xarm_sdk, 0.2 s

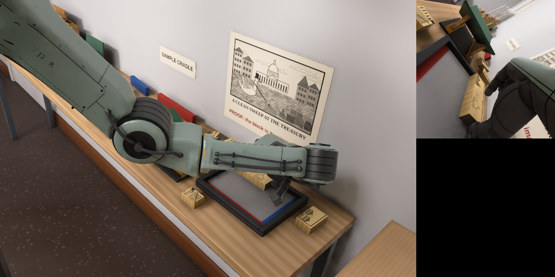R 434 -460 49, 50 1 -87, 48 83 29, 38, tips 19 17 149, 19 96 150, 8 52 86, -13 49 76. Base. Camera -346 -540 646, 80 25 -55, 32 -95 5
arm.set_servo_cartesian([433.6, -460.5, 49.0, 161.6, 23.9, 142.1])
arm.set_gripper_position(284)
arm.move_thumb(19.3, 16.7, 148.8)
arm.move_index(19.3, 95.9, 150.4)
arm.move_middle(8.1, 52.4, 85.9)
arm.move_ring(-13.3, 49.1, 76.3)
base.move(0.0, 0.0, 0.0)

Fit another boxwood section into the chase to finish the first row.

arm.set_servo_cartesian([430.1, -465.2, 65.5, 162.4, 23.7, 139.4])
arm.set_gripper_position(374)
arm.move_thumb(19.3, 7.9, 148.8)
arm.move_index(19.3, 104.3, 150.4)
arm.move_middle(8.1, 52.4, 88.4)
arm.move_ring(-13.3, 48.1, 78.4)
